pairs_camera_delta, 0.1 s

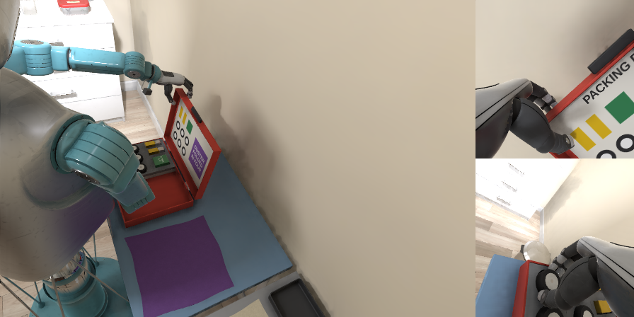R -496 -27 1219, -16 68 72, 4 -72 69, 35, tips 15 20 124, 21 71 125, 4 70 125. L -218 -231 1171, 12 57 82, -88 44 -18, 50, tips 15 -14 125, 21 -79 125, 4 -80 125. Base. Camera 986, 16 -68 -72

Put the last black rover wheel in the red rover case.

R: position x=+0 y=+1 z=+2 grip=-2 thumb thumb_x=+0 thumb_y=+0 thumb_z=+0 | L: position x=+0 y=+0 z=+0 grip=-1 thumb thumb_x=+0 thumb_y=+0 thumb_z=+0 index index_x=+0 index_y=+0 index_z=+0 middle middle_x=+0 middle_y=+0 middle_z=+0 | base forward=+0 left=+0 turn_left=+0.0
